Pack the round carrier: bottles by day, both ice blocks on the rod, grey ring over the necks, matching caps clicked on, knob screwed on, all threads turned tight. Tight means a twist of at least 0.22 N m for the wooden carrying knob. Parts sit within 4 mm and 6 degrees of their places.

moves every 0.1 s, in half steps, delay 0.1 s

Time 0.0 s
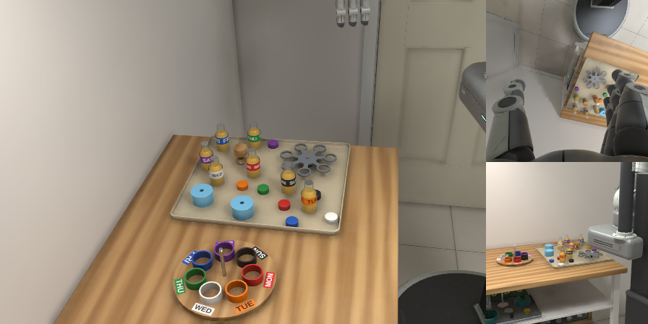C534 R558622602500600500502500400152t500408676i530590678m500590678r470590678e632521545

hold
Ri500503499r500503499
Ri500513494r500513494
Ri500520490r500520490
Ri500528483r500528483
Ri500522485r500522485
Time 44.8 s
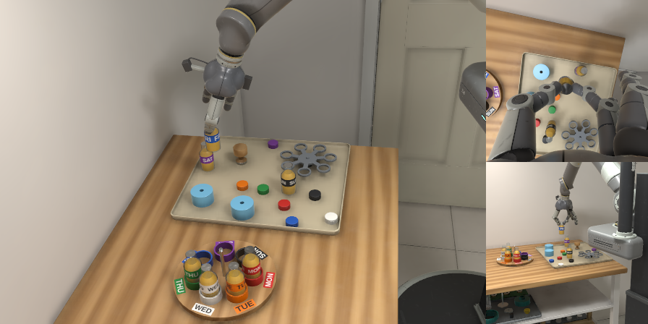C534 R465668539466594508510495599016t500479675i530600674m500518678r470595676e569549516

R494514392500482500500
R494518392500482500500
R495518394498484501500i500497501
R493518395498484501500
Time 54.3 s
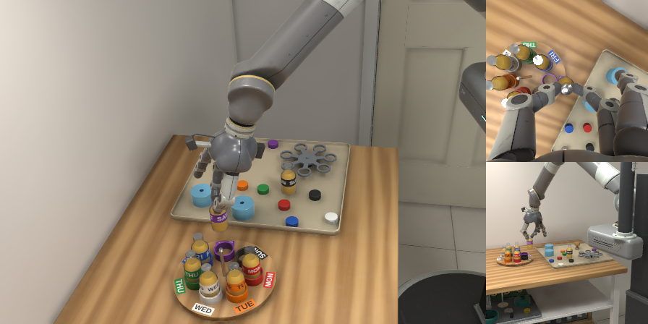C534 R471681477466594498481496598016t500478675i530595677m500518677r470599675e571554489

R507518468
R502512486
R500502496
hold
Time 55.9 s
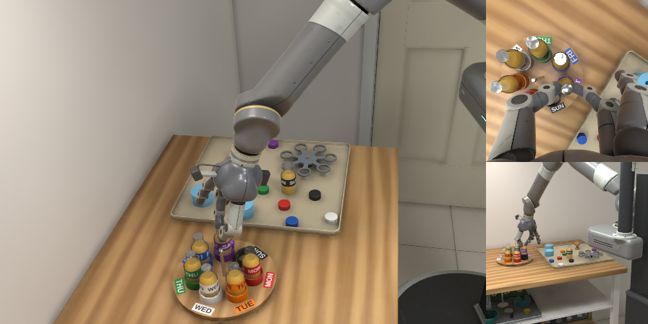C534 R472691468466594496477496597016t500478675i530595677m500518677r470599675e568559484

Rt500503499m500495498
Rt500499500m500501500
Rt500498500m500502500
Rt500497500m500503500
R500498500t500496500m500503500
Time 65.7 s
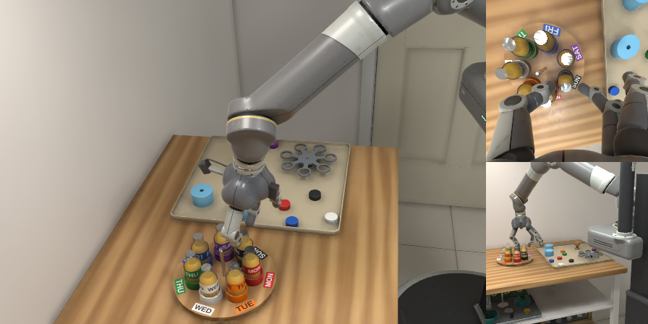C534 R484686462487598511545496589049t500463676i530609669m500535679r470609669e575565466

R472462564500488500500i500511491r500511492
R465480581500484500500i500507495r500507494
R462498588500484500500r500504496
R460506589500482500500i500504497
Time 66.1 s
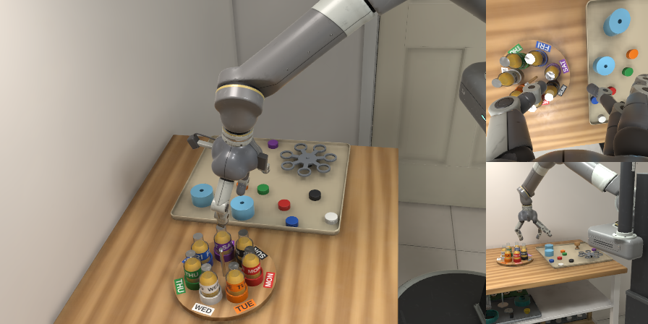C534 R478680477485598510537496593077t500449676i530622659m500549678r470622659e573560474

R462512588500482500500i500502498
R463518590500484500500
R463522590500484500500
R462524588500482500500i500503497
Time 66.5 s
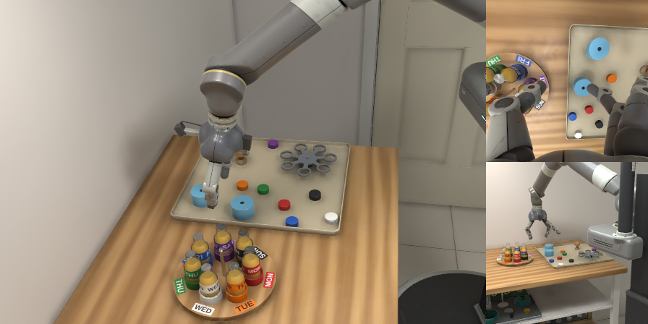C534 R469683497485598509524495597077t500449676i530622659m500549678r470624657e565562487

R465528585500484500500
R466534582499484503500
R470542572499486503500e470532558
R477546555498490501500e472536548
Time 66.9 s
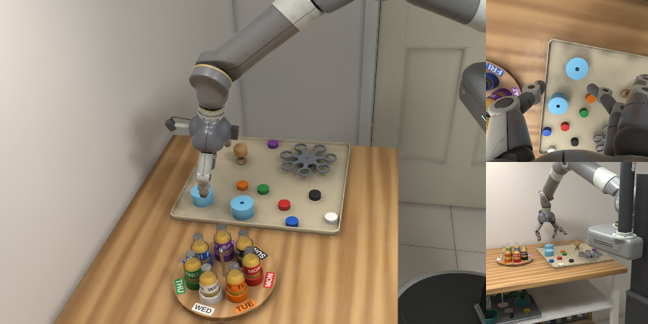C534 R461690516483598507511495599077t500449676i530622659m500549678r470624657e557569500

R487540533501494502500e480530529
R493530514501498502500e490520511
R499514503
hold
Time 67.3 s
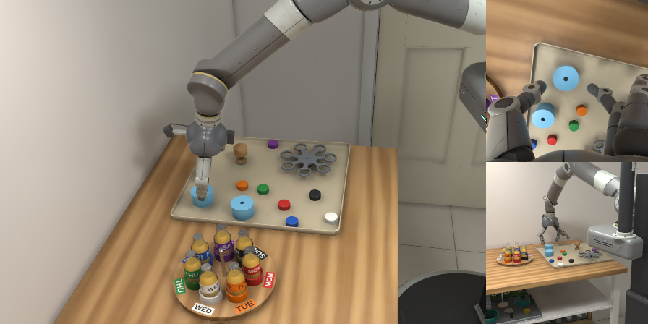C534 R459698522483598506507495600077t500449676i530622659m500549678r470624657e552575507

R500500500
hold
Rt500504500i500503498m500496500
R500508500t500505500m500495500
R500516500
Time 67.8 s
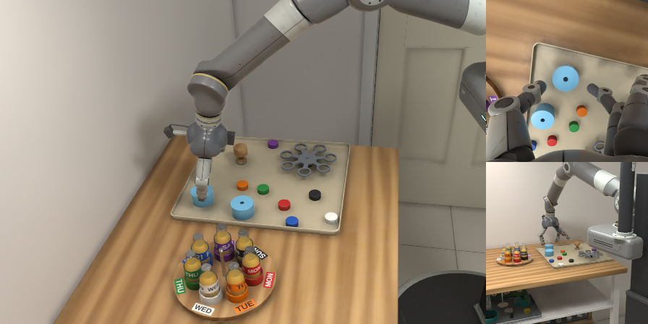C534 R459698522483598506507495600077t500449676i530623659m500549678r470624657e552576507

R499522498t500505500m500495500
R497524499500498500500t500505500m500495500
R500524500t500505500m500495500
R501518502t500505500m500495500
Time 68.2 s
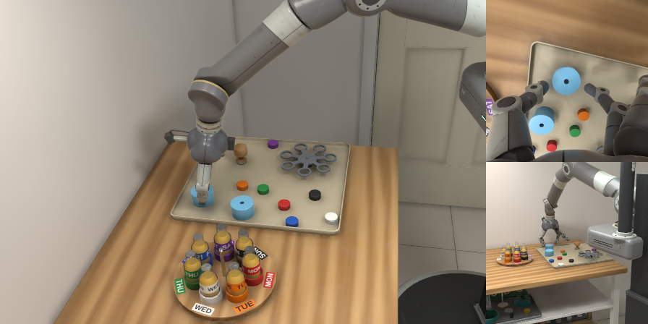C534 R459703522483598506507495600065t500455676i530624657m500543678r470624657e551579507

R500510500t500505500m500495500
Rt500505500m500494500
Rt500505500m500494500
Rt500501500m500494500
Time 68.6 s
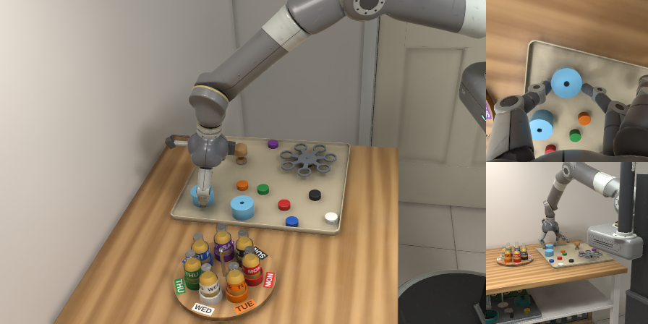C534 R458705522483598506506495600054t500460676i530625657m500537678r470624657e550580507

Rt500503499m500495499
Rt500509498i500495505m500487496r500496503
Rt500515496i500493506m500479493r500493505
Rt500516496i500493506m500478493r500492506
Rt500517496i500490508m500478494r500492506
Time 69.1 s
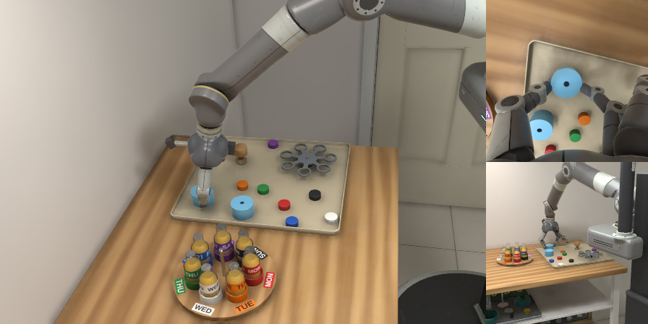C534 R458705522483598506506495600049t500461676i530622660m500533678r470621659e550580507

Ri500493505r500493505
Ri500495503r500492505
Rt500516496r500493505
R500496500i500501499r500494504
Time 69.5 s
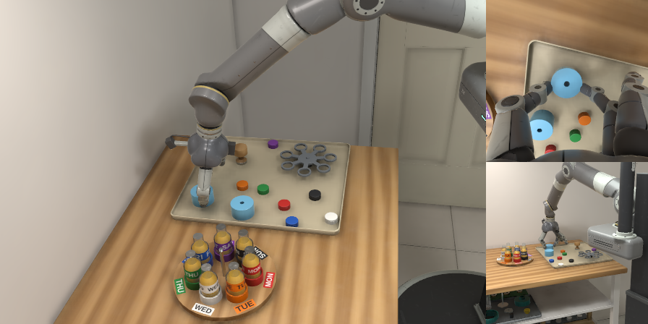C534 R458705522483598506506495600048t500462676i530608671m500534678r470612666e550580507

R500484500i500503498r500494504
R501466497r500493504
R504442485500502500500r500493504
R509422467500504500500r500494504
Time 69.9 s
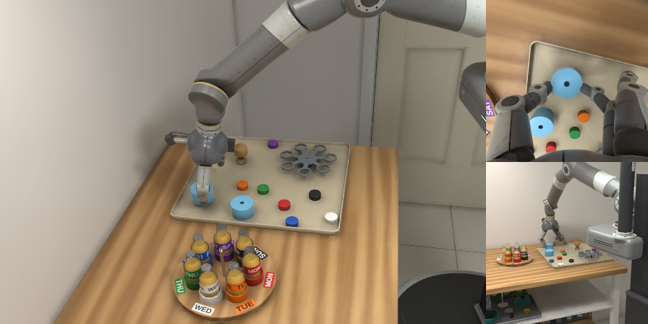C534 R459702522483598506506495600048t500462676i530603673m500534678r470604671e551578507

R515422442500504500500r500494503
R518432421500506500500r500494503
R521448408500508500500
R522458401499508498500
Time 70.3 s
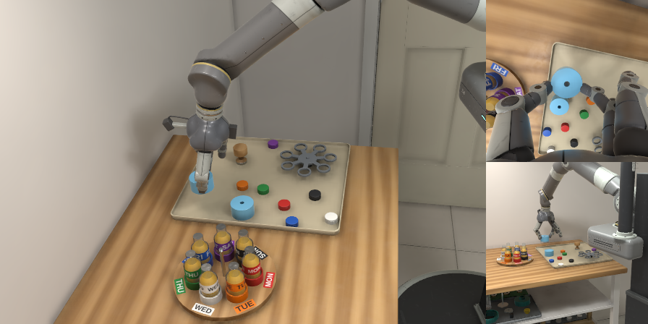C534 R461686510482598506510496599048t500462676i530604673m500534678r470597675e558567499

R524468400501508497500
R524472396502508499500
R524478396500508500500
R526482395500508500500
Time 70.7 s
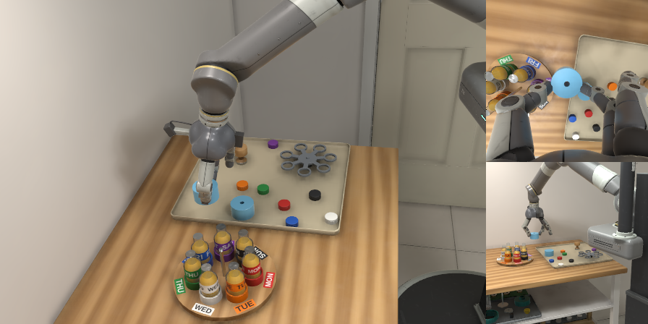C534 R466678488483598507516495599048t500462676i530604673m500534678r470595676e565563486

R524486396500508500500
R523492394499508498500
R523506403500508500500
R519520418500506500500
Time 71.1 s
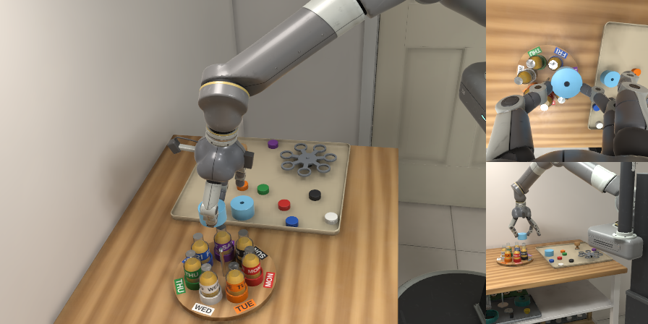C534 R472675464484598508523496597048t500462676i530604673m500534678r470595676e570564474

R512528446500504500500
R506528475500502500500
R502518495
hold
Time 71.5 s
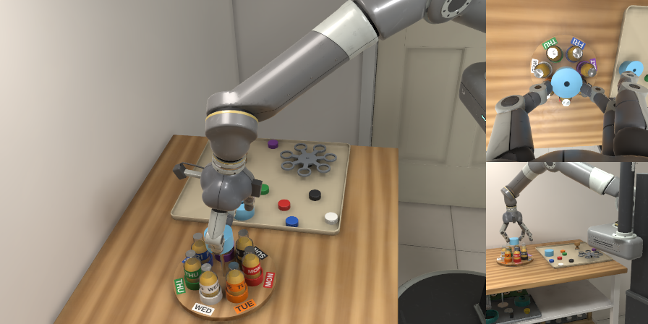C534 R475680451484598509527495596048t500462676i530604673m500534678r470595676e572569467

hold
hold
R500500500
R502504499
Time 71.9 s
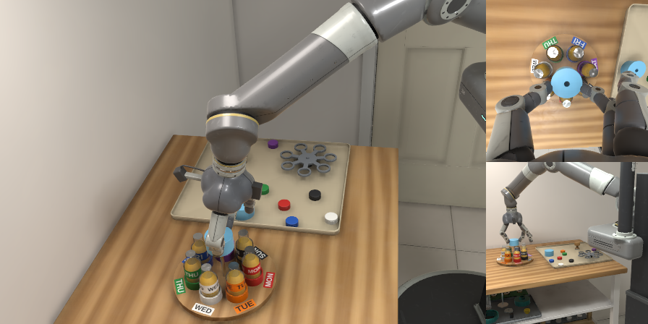C534 R475681452484598509526496596048t500462676i530604673m500534678r470595676e571569467

R502508499501500502500
R502508499
R500508500
R499510503
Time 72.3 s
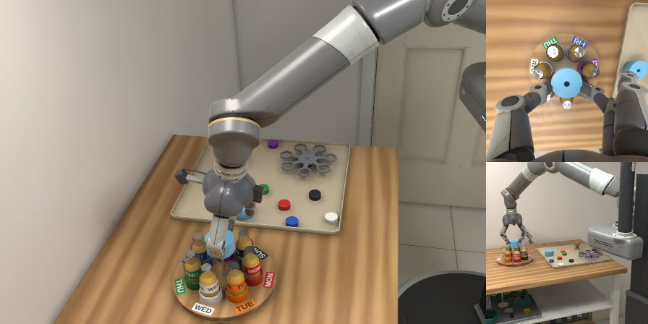C534 R475683451483598509526495596048t500462676i530604673m500534678r470595676e572570466

R500510500
R500510500
R500510500
R500510500
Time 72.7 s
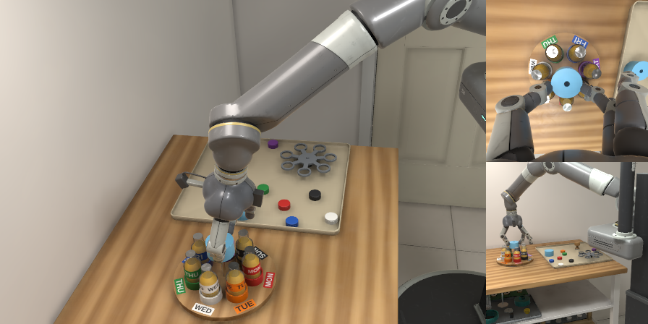C534 R475685451483598509526495596048t500462676i530604673m500534678r470595676e571571466

R500510500
R500510500
R500510500
R500508500
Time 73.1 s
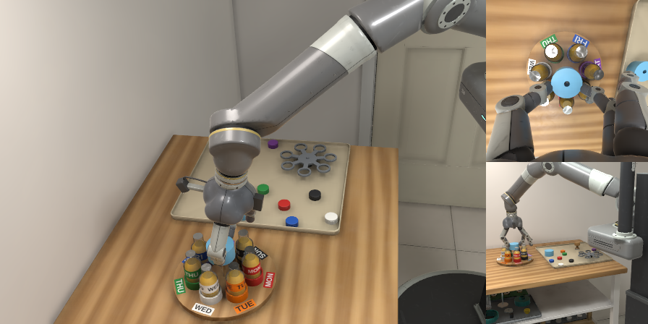C534 R475688451484598509526495596048t500462676i530604673m500534678r470595676e570572466

R501508502
R503510501
R502510499
R500510500
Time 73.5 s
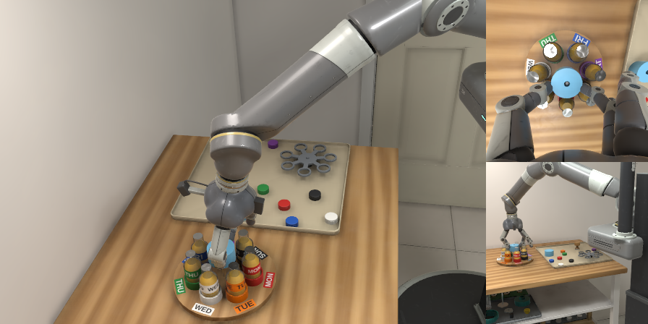C534 R475690451483598509526495596048t500462676i530604673m500534678r470595676e570573465

R500510500
R500510500
R500508500
R500508500
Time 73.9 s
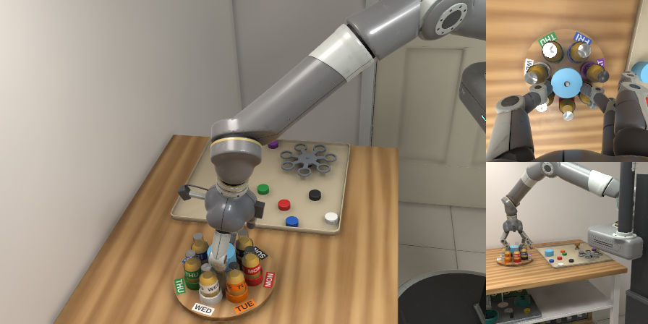C534 R475692451484598509526495596048t500462676i530604673m500534678r470595676e569575465

R500508500
hold
hold
hold
Rt500508498i500502499m500488497
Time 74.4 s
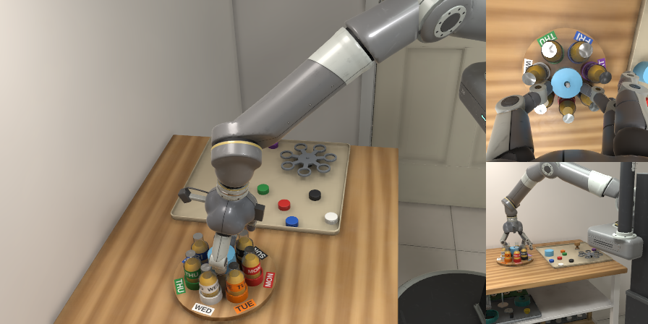C534 R475694451483598509526495596048t500462676i530604673m500534678r470595676e569576465

Rt500501500i500501500m500499500
Rt500498500m500501500
Rt500497500i500499500m500502500
Rt500496500m500502500
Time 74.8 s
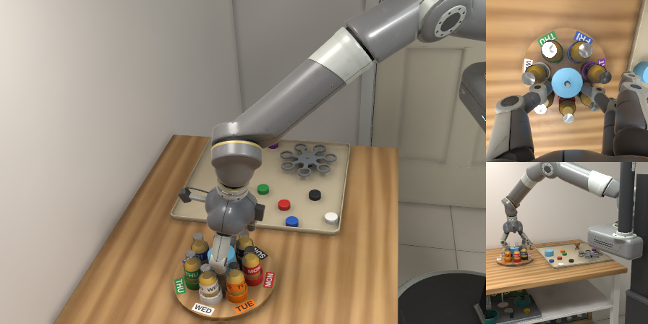C534 R475694451483598509526495596051t500461676i530604673m500536678r470595676e569576465

Ri500502499m500503500r500502499
Rt500497500
hold
Rt500497500
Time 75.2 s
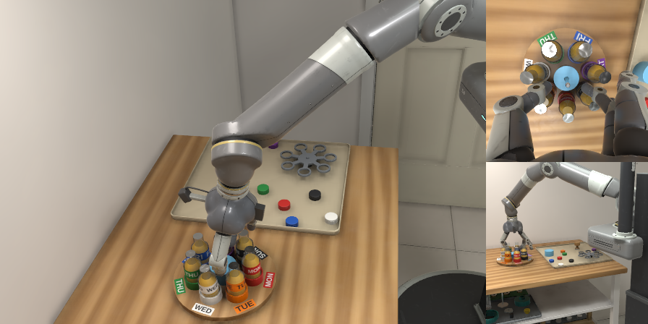C534 R475694451483598509526495596056t500459675i530603674m500538678r470596676e569576465

hold
hold
R500486500t500488500i500509494m500509500r500512494
R499468503t500484500i500512492m500511500r500517491
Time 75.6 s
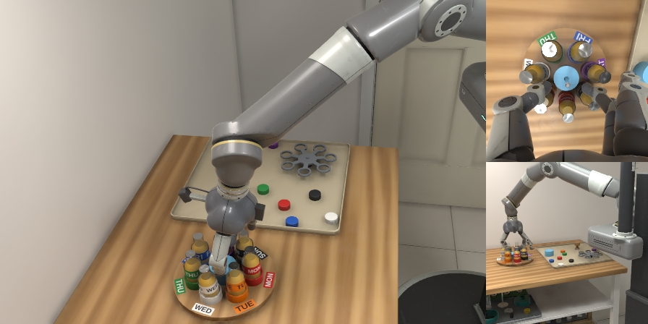C534 R475693451483598509526495596058t500458675i530604673m500539678r470596675e569575465

R503442516502494499500t500484500i500516488r500516490e509458520
R506430532502484499500t500494500i500511491r500516489e513440533
R507440557500474500500t500502500i500509493r500513490e513436547
R511466576499468498500i500506495
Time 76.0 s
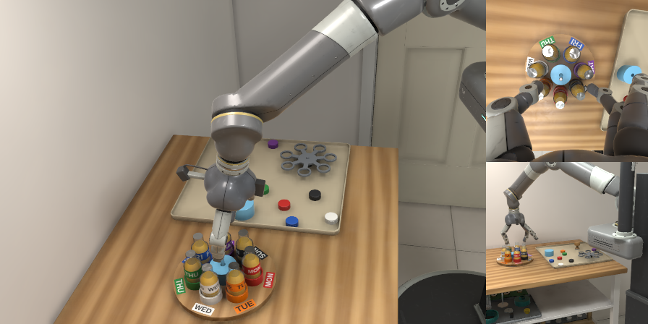C534 R476681456482598508518495598082t500443676i530619662m500549678r470618663e571567469

R512488583499464498500t500504500i500504496
R514502582499462498500i500502498r500503497
R514512582499464498500i500501498r500504496
R512518583499464498500i500505496
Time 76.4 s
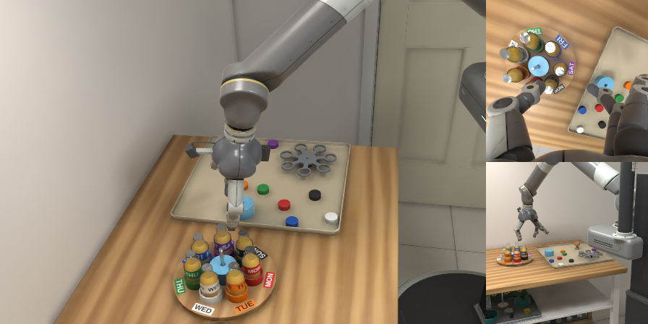C534 R479679474481598503490495599079t500447676i530621660m500549678r470621660e572555483

R512524583499464498500r500505496
R512526583499464498500
R514530582500464500500i500503497r500503497
R513536580500464500500
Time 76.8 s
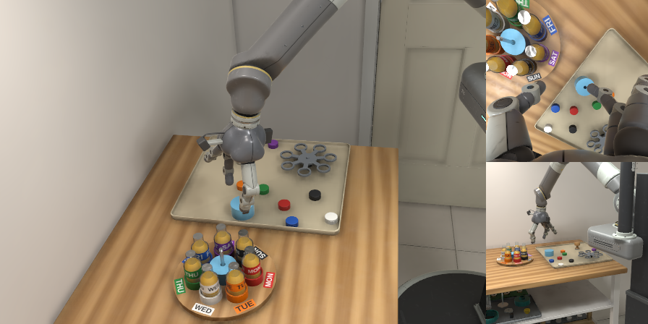C534 R481684492482598497462495592078t500448676i530624658m500549678r470625657e569552498

R511546575499466498500
R509552566499470498500
R507548543500482500500
R504536518500492500500
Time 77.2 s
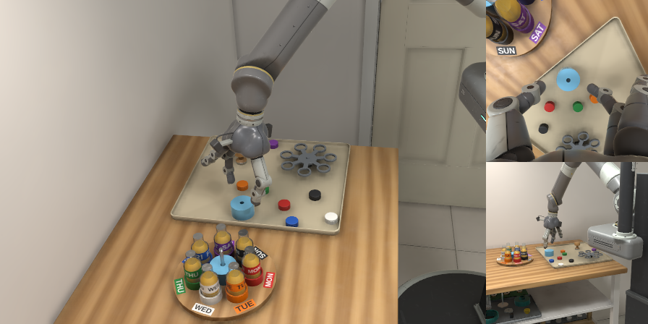C534 R484695508484598493441496580078t500448676i530622659m500549678r470625656e564555514

R502518504
hold
hold
hold
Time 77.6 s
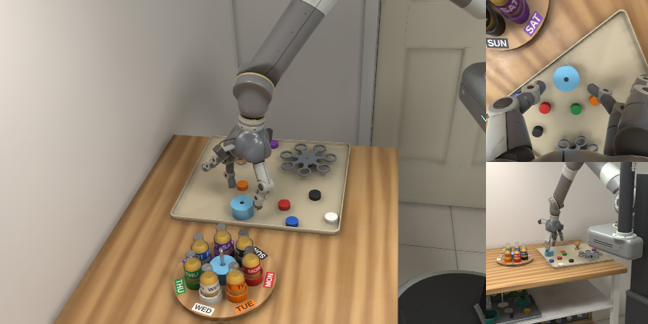C534 R484698509484598493439496579078t500448676i530622659m500549678r470625656e562557516

R499508498t500504500i500502498m500496500
R497516499t500505500m500495500
R498522501t500505500m500495500
R498524501t500505500i500503497m500495500
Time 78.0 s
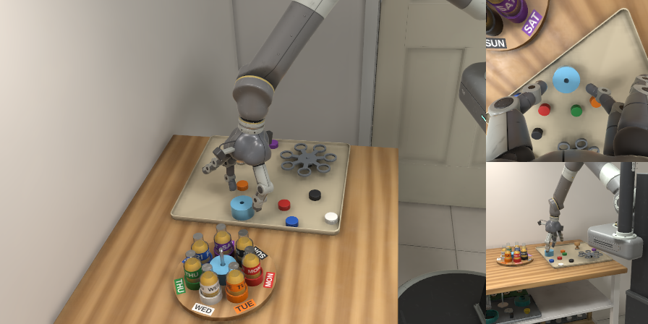C534 R484700509484598493439496579072t500451676i530621660m500546678r470625656e561559516

R500522500t500505500m500495500
R500518500t500505500m500495500
R500510500t500505500m500495500
Rt500505500m500495500
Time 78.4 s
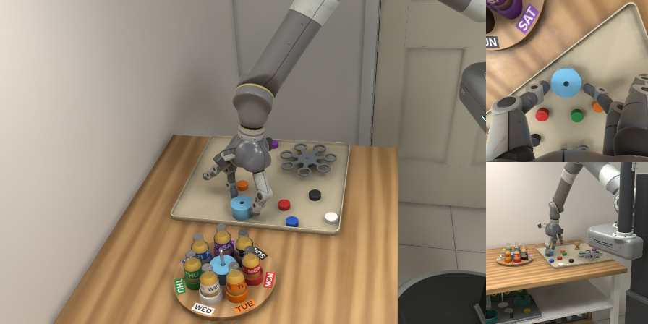C534 R484705509484598493439496579062t500456676i530621660m500541678r470625656e559562516

Rt500505500m500495500
Rt500505500m500494500
Rt500499500m500494500
Rt500502500m500495499r500499501
Rt500508498i500501499m500487496r500494505
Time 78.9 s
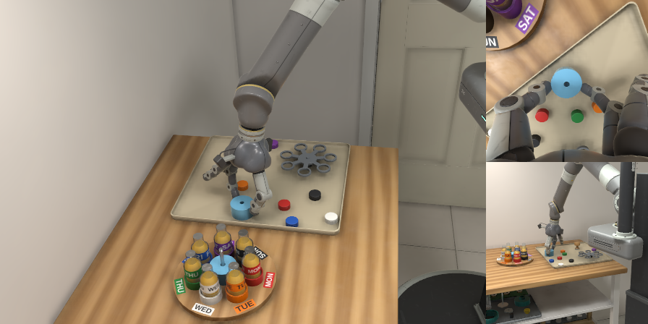C534 R484705509484598493439496579053t500459676i530621660m500535679r470625656e559562516

Rt500515497i500497503m500480494r500493506
Rt500516497i500493505m500479494r500493506
Rt500517497i500492506m500479494r500492506
Ri500492506m500478494r500492506
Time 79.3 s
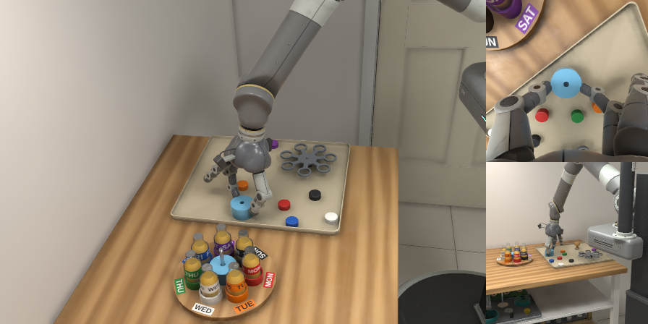C534 R484705509484598493439496579050t500460676i530615665m500534678r470618663e559562516

Ri500492505r500492506
R500498500r500492505
R500484500r500492505
R500466500i500494503r500492505
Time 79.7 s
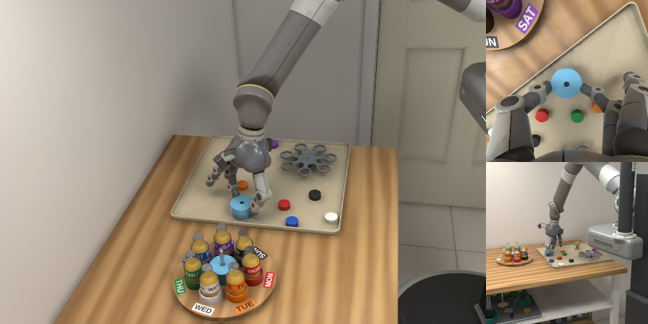C534 R484705509484598493439496579050t500461676i530606671m500534678r470608670e559562516

R500438491i500493504r500492504
R498416481500502500500
R493408461i500494503r500496502
R490414441i500497501r500495502
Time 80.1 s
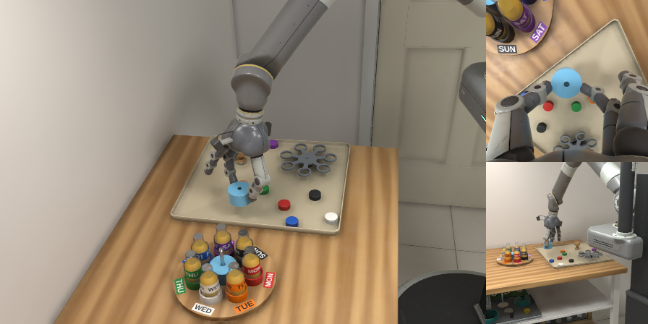C534 R483690506483598493440495580050t500461676i530600674m500534678r470599674e564554514

R485430421
R483448407i500497501
R481466398500502500500
R482478396
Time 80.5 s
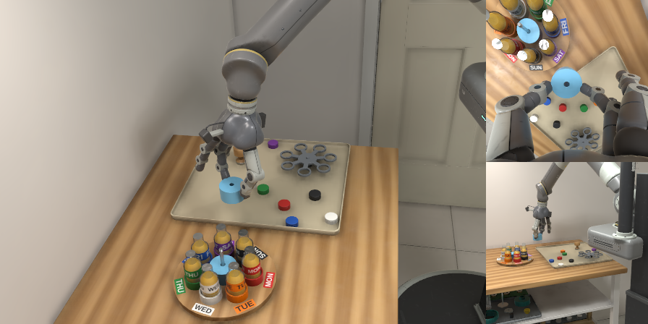C534 R480676487483598493440496580050t500461676i530596676m500534678r470595676e570549505

R483488393500502500500e492522451
R481496394
R483512402
R484526415
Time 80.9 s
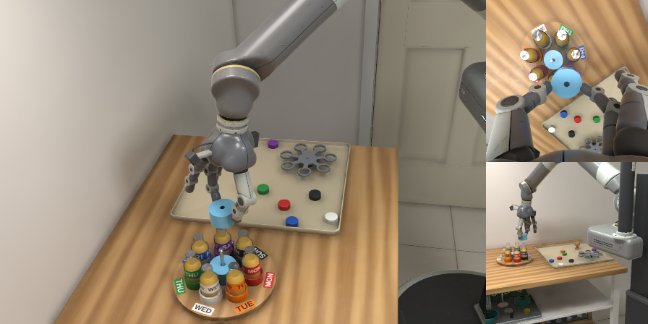C534 R476674464484598493441496581050t500461676i530595676m500534678r470595676e569554493

R491532447
R496530478498502501500
R498516496
R500504500
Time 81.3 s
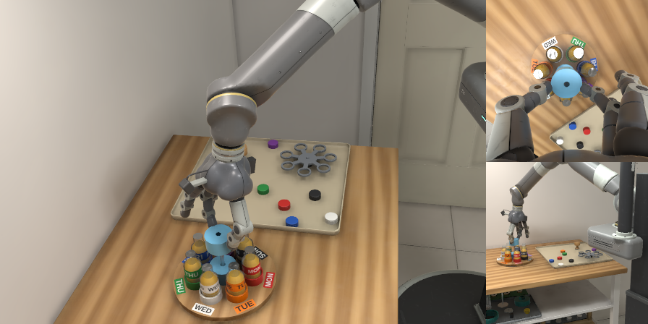C534 R474681454484598494442496581050t500461676i530595676m500534678r470595676e566562486

hold
hold
R499500503
R501504502
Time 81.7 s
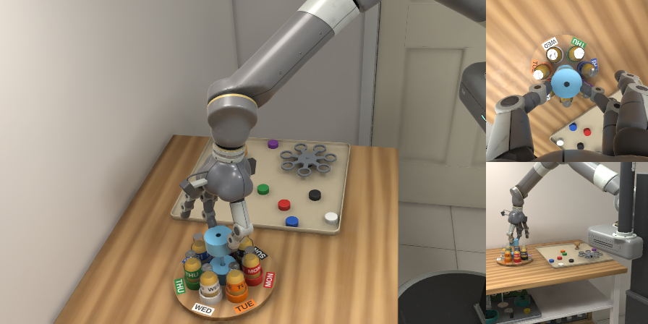C534 R474681454483598493442496581050t500461676i530595676m500534678r470595676e565562486

R503506501499500503500
R503508501
R501510502
R498510501
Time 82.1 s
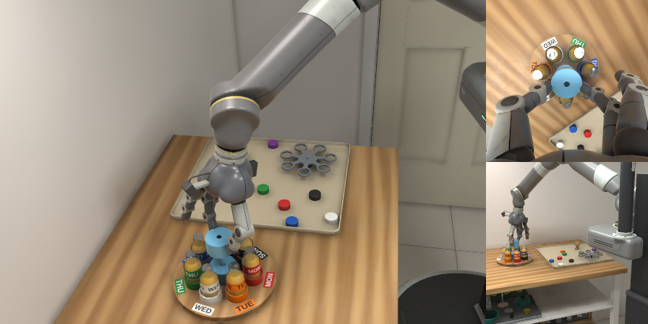C534 R474682454482598493442496581050t500461676i530595676m500534678r470595676e565562486

R498510501
R500508500
R502508499
R500510500
